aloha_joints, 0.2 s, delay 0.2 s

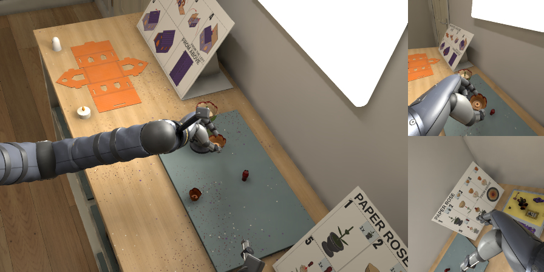R joints 49 43 -35 135 30 -103 151, 537 -182 288, 71 56 -42, 39 -81 -44, 96, tips 15 -12 123, 21 106 124, 4 106 125, -13 107 122, -28 104 102. L joints 43 21 -34 102 -3 -91 108, 675 188 186, 64 -31 -71, -43 -90 0, 23, tips 15 -19 124, 15 -70 125, 6 -44 71, -10 -41 63, -22 -39 58. Torso joints 674. Base. Camera 176 -399 1034, 42 53 -74, 85 -52 10
[0.744, 0.369, -0.588, 1.774, -0.048, -1.585, 1.893, 0.24, 0.015, -0.019, 0.124, 0.015, -0.070, 0.125, 0.006, -0.044, 0.071, -0.010, -0.041, 0.063, -0.022, -0.039, 0.058, 0.849, 0.752, -0.612, 2.358, 0.525, -1.797, 2.633, 1.00, 0.015, -0.012, 0.123, 0.021, 0.106, 0.124, 0.004, 0.106, 0.125, -0.013, 0.107, 0.122, -0.028, 0.104, 0.102, 0.674, 0.000, 0.000, 0.000]

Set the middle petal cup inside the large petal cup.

[0.728, 0.484, -0.462, 1.784, -0.037, -1.636, 1.890, 0.21, 0.015, -0.020, 0.124, 0.015, -0.069, 0.125, 0.006, -0.044, 0.072, -0.010, -0.041, 0.063, -0.021, -0.039, 0.058, 0.848, 0.752, -0.612, 2.358, 0.524, -1.797, 2.633, 1.00, 0.015, -0.012, 0.123, 0.021, 0.106, 0.124, 0.004, 0.106, 0.125, -0.013, 0.107, 0.122, -0.028, 0.104, 0.102, 0.674, 0.000, 0.000, 0.000]
